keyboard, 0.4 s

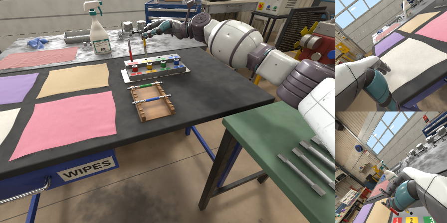R -102 202 759, -91 25 -34, -34 0 94, 4, tips 22 44 153, 31 68 154, 5 70 154. L -677 341 144, 0 100 0, 30 0 -96, 119, tips 21 13 152, 30 -130 154, 6 -130 154. Base. Head -17 41. Camera 1233, 0 66 75, 100 0 0

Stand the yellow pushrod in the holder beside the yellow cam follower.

R> a2 f9 w4 x4
